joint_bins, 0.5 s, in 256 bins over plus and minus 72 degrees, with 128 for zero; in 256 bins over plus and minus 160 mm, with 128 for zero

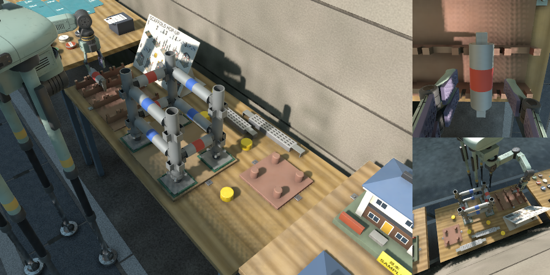R joints -88 94 86 118 84 92 -103, 602 201 816, 0 -1 -100, -95 31 0, 59. Torso joints 603. Base. Camera -365 -1079 1770, 61 39 -69, 54 -84 0

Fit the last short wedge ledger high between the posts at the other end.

128 124 135 129 135 123 127 126 128 128 128 128
